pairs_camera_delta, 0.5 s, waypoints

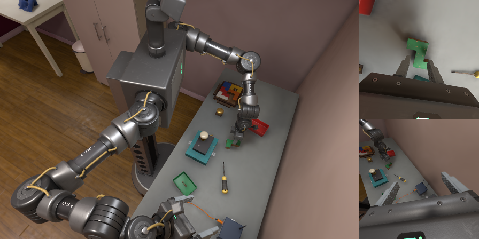R 63 279 617, 79 4 62, 53 47 -71, 110. L 337 118 1267, -2 56 83, -22 81 -55, 43. Base. Camera 1173, 2 -56 -83

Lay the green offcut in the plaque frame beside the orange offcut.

R: position x=+0 y=-1 z=+1 rotation rx=-0.1 ry=+0.0 rz=+0.0 | L: position x=-1 y=+9 z=+9 rotation rx=+0.1 ry=+0.5 rz=+0.6 | base forward=+0 left=+0 turn_left=+0.0
